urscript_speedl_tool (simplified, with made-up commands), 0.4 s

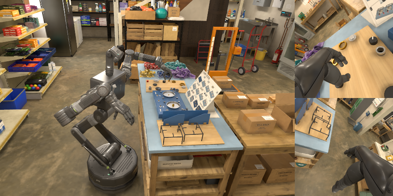R -120 719 1005, 0 100 0, 97 0 -26, 96, tips 15 -12 123, 21 106 124, 4 106 125, -13 107 122, -28 104 102. L 240 873 1981, 0 100 -1, -99 0 -17, 28, tips 15 -25 124, 24 -68 125, 6 -69 125, -10 -40 66, -22 -39 59. Base. Camera 962, 2 49 87, 100 -3 0

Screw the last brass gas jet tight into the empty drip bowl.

right: speedl(in_tool([0.001, 0.001, 0.000, 0.00, 0.00, 0.00]), a=5)
right: rq_move(0)
right: set_thumb([0.000, 0.000, 0.000])
right: set_index([0.000, 0.000, 0.000])
right: set_middle([0.000, 0.000, 0.000])
right: set_ring([0.000, 0.000, 0.000])
right: set_little([0.000, 0.000, 0.000])
left: speedl(in_tool([-0.197, -0.109, 0.025, -0.01, -0.01, -0.86]), a=5)
left: rq_move(181)
left: set_thumb([0.000, 0.000, 0.000])
left: set_index([0.000, 0.000, 0.000])
left: set_middle([0.000, 0.000, 0.000])
left: set_ring([0.000, 0.000, 0.000])
left: set_little([0.000, 0.000, 0.000])
set_base([0.000, 0.000, 0.000])
